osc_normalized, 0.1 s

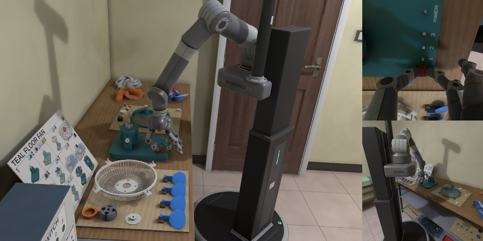R 208 463 57, -4 -4 -100, -70 -71 6, 14, tips 0 -20 175, 30 95 176, 0 18 177, -30 94 177. Base. Camera -748 1331 805, 63 -65 -42, -70 -71 6

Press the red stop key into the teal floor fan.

[-0.002, -0.003, -0.014, 0.000, 0.000, 0.000, 1.00, 0.000, 0.000, 0.000, 0.000, 0.000, 0.000, 0.000, 0.000, 0.000, 0.000, 0.000, 0.000, 0.000, 0.000, 0.000]
